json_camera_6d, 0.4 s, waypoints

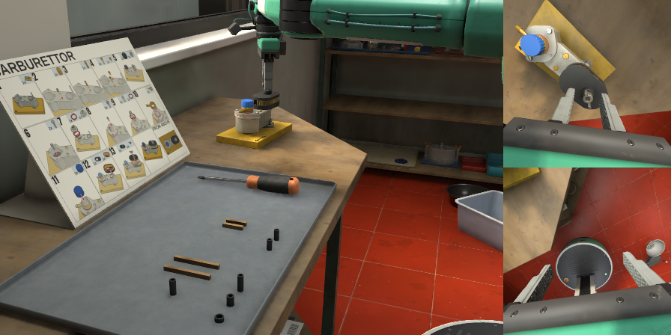R 336 -330 1328, -1 94 34, 60 -27 75, 110. L 42 -223 1403, -1 94 34, -7 -34 94, 39. Base. Camera 404, 1 -94 -34
{"right": {"position": [0.336, -0.330, 1.328], "rotation": [-0.798, -0.211, 0.564, 0.602, -0.270, 0.751], "gripper": 0.110}, "left": {"position": [0.042, -0.223, 1.403], "rotation": [-0.998, 0.013, -0.068, -0.069, -0.343, 0.937], "gripper": 0.039}, "base": [0.000, 0.000, 0.000]}

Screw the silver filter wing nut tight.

{"right": {"position": [0.336, -0.330, 1.328], "rotation": [-0.798, -0.212, 0.564, 0.602, -0.271, 0.751], "gripper": 0.110}, "left": {"position": [0.041, -0.222, 1.403], "rotation": [-0.923, 0.126, -0.364, -0.385, -0.324, 0.864], "gripper": 0.039}, "base": [0.000, -0.001, 0.000]}
